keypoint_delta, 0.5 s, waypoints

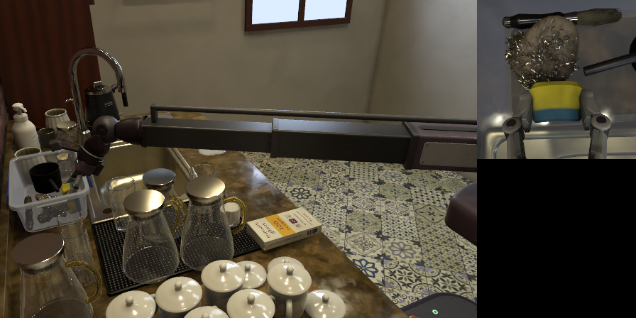R -447 593 915, -56 79 -26, -43 0 90, 39. Camera 1454, 1 48 88, 100 -1 0

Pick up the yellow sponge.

R500501500498499503502499495
